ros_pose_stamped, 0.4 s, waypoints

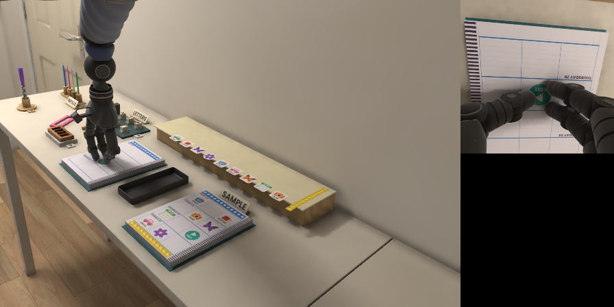R 680 -4 -18, -1 8 -100, -16 98 9, 13, tips 0 -14 172, 15 21 177, -15 21 177. Camera 380 -1062 530, 51 74 -44, 84 -55 5
pose: {position: {x: 0.6800, y: -0.0044, z: -0.0176}, orientation: {x: 0.080, y: -0.996, z: -0.043, w: 0.003}}
gripper: {position: 0.0128}
thumb: {thumb_x: 0.0000, thumb_y: -0.0139, thumb_z: 0.1725}
index: {index_x: 0.0152, index_y: 0.0213, index_z: 0.1772}
middle: {middle_x: -0.0152, middle_y: 0.0214, middle_z: 0.1773}

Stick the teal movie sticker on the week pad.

pose: {position: {x: 0.6801, y: -0.0030, z: -0.0189}, orientation: {x: 0.080, y: -0.996, z: -0.027, w: 0.002}}
gripper: {position: 0.0146}
thumb: {thumb_x: 0.0000, thumb_y: -0.0211, thumb_z: 0.1751}
index: {index_x: 0.0152, index_y: 0.0204, index_z: 0.1769}
middle: {middle_x: -0.0152, middle_y: 0.0205, middle_z: 0.1769}
